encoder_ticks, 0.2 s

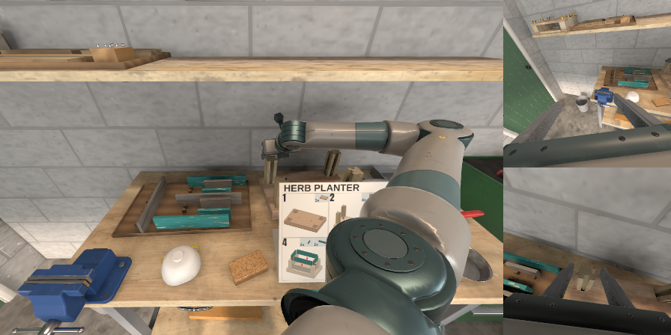R joints 77 98 -80 129 -135 73 77, 496 -634 1073, 57 -44 -70, -61 -79 0, 64. L joints 114 84 -33 140 120 -92 -136, 331 328 1397, 76 -34 -55, -42 -91 -2, 128. Torso joints 746. Base. Head -49 35. Camera 110 -66 1489, 54 -61 -57, -75 -66 0
2929,3163,1136,3518,514,2877,2924,64,3341,3007,1670,3638,3408,1002,499,128,746,0,0,2048,1494,2446

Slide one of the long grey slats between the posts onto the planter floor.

2951,3163,1181,3561,571,2917,2888,64,3340,3008,1669,3637,3407,1002,498,128,746,0,0,2048,1496,2446
